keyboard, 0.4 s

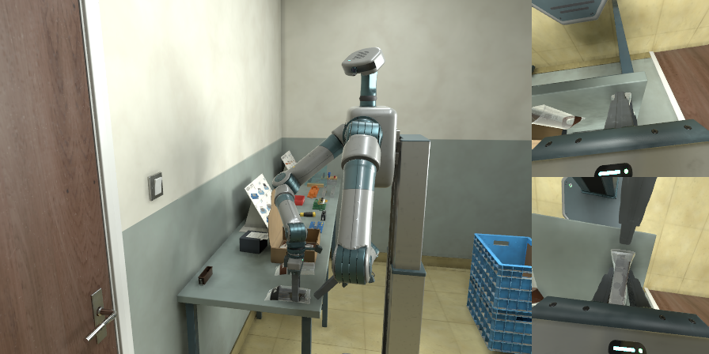R 106 757 1318, 0 100 0, -21 0 -98, 29. L 189 746 1302, -65 75 14, -21 0 -98, 0. Base. Camera 775, 0 21 98, 100 1 0

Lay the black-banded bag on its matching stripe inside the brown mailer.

R> d1 r55 w1 x10 L> d28 r32 s6 l2
